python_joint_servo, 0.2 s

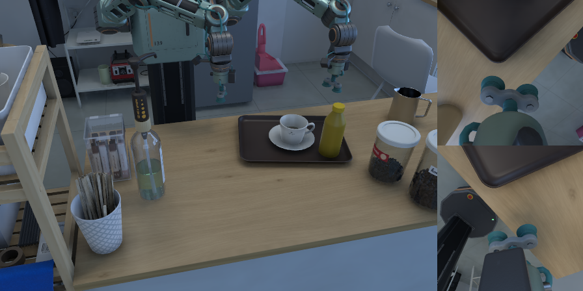R joints 125 -19 54 66 55 -48 -69, 542 113 969, 2 3 -100, 94 -35 1, 40. L joints 132 11 -37 76 -36 -53 -73, 584 493 984, 1 0 -100, -94 -35 -1, 40. Torso joints 605. Camera 1639 -138 1617, -78 17 -61, 21 98 0
right.servo_j([2.179, -0.331, 0.944, 1.149, 0.959, -0.830, -1.203])
right.gripper.move(0.040)
left.servo_j([2.309, 0.187, -0.641, 1.324, -0.620, -0.929, -1.271])
left.gripper.move(0.040)
torso.move(0.605)

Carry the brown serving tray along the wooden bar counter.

right.servo_j([2.180, -0.337, 0.955, 1.131, 1.020, -0.851, -1.247])
left.servo_j([2.318, 0.190, -0.647, 1.324, -0.623, -0.942, -1.274])
